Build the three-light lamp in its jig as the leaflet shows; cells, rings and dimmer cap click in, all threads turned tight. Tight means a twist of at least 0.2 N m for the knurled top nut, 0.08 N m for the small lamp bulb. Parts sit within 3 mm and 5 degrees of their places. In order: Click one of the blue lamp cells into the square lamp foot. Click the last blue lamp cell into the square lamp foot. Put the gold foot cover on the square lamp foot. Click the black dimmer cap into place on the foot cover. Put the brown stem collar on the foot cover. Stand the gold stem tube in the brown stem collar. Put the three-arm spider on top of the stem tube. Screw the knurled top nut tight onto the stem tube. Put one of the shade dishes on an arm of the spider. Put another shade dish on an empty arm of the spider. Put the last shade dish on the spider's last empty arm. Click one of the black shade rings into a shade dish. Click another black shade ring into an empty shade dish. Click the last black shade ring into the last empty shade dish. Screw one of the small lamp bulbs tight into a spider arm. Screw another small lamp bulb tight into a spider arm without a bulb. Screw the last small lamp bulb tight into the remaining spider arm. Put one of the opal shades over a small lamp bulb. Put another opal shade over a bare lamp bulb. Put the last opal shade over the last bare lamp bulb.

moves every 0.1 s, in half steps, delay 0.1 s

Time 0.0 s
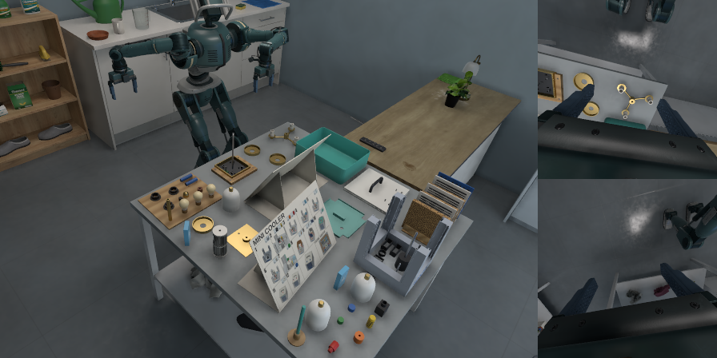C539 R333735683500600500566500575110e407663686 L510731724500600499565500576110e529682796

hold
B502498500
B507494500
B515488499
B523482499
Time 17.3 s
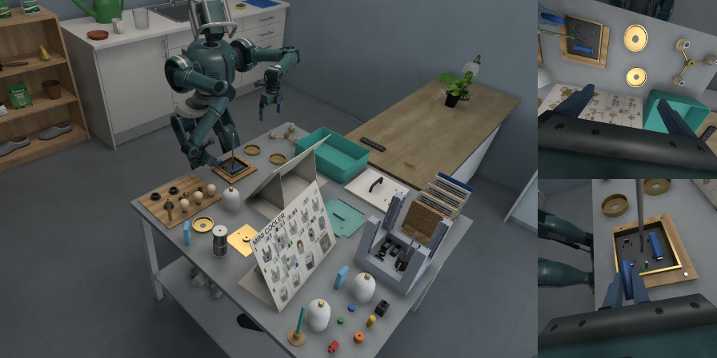C539 R460784622547571553575500433016e466694635 L521731651500600499566500575110e541682722

R545496548
R528498532
R516498518
R507498507
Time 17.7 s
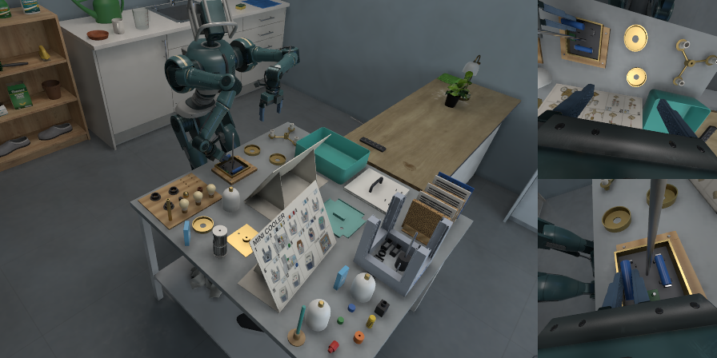C539 R468784631547571553574500433016e472691645 L521731651500600499566500575110e541682722

R504500502
hold
hold
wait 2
R510516503
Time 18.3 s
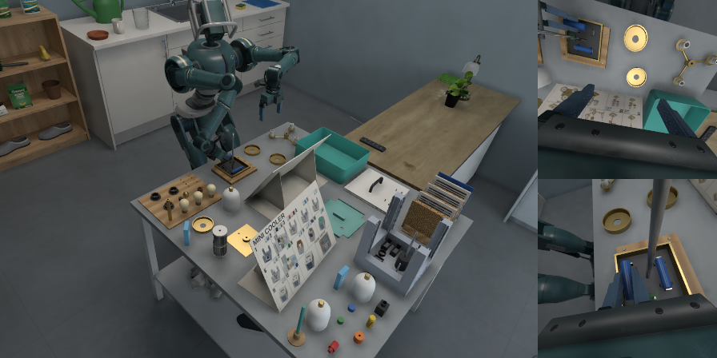C539 R470783632547571553574500433016e472691646 L521731651500600499566500575110e541682723

R519530506e500514496
R515530506
R506524503
R502518500
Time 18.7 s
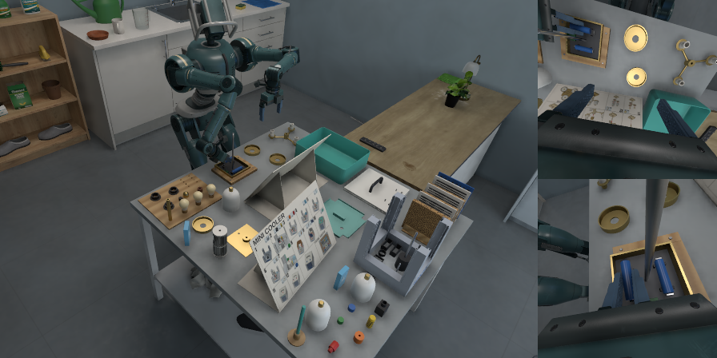C539 R472788633547571553575500433016e472693646 L521731651500600499566500575110e541681723

R500512500
R500512500
R500512500
hold
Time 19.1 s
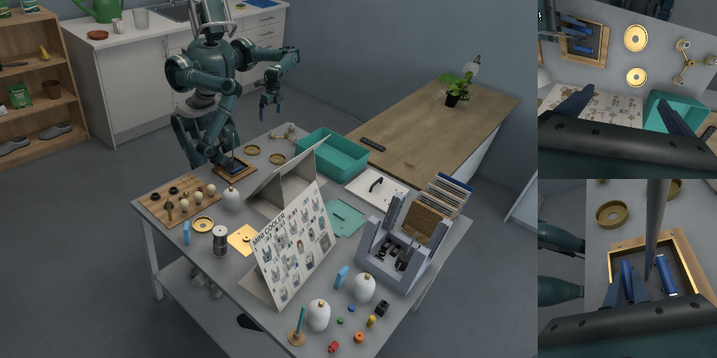C539 R473791633547571553574500433016e472696645 L521731651500600499566500575110e541682723

hold
hold
R500508500
R500516500
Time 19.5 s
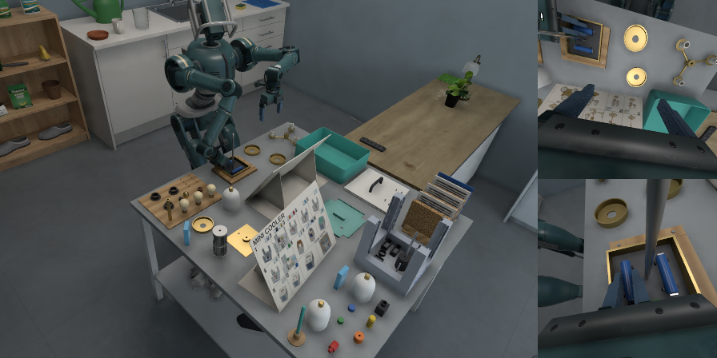C539 R473793633547571553574500433016e472697645 L521731651500600499566500575110e542681723

R500520500
R500524500
hold
hold
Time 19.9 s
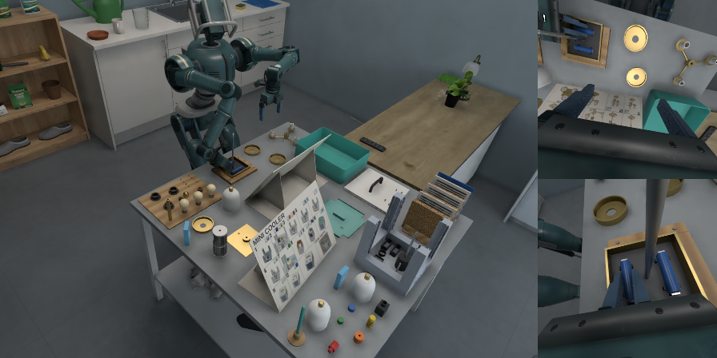C539 R473795633548570553575500433017e472699644 L521731651500600499566500575110e541681723

R500510500
R500504500
R500498500
R500496500
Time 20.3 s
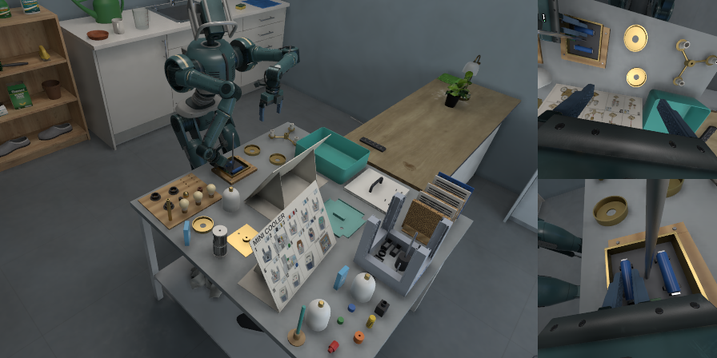C539 R473795633548570553575500433016e472699644 L521731651500600499566500575110e542682723

hold
R500496500
hold
hold
R500498500500500500510 L507500513
